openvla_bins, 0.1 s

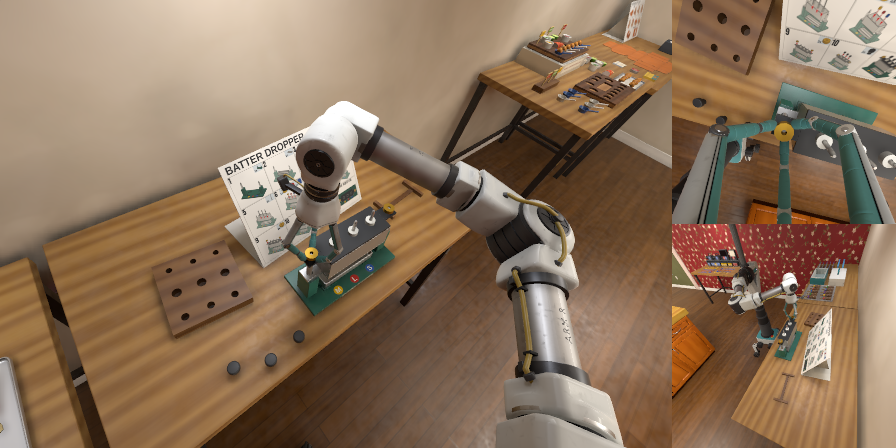R -54 67 680, -14 61 78, 88 -28 38, 24, tips 0 -18 199, 17 8 199, -15 9 199. Base. Camera 1627, 13 -62 -78

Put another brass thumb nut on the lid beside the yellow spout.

128 128 128 122 155 163 13 128 128 128 128 128 128 128 128 128 128 128 128
